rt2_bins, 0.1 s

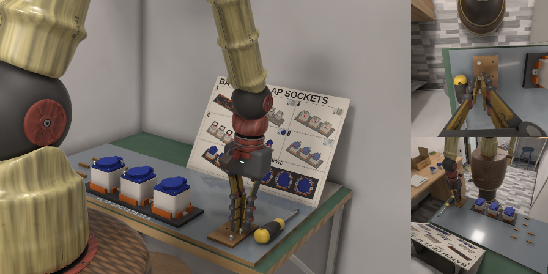R 548 -41 45, 0 0 -100, -1 100 0, 8. Camera -309 -507 559, 79 53 -31, 57 -82 5

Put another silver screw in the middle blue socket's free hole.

0 128 128 131 128 128 128 245
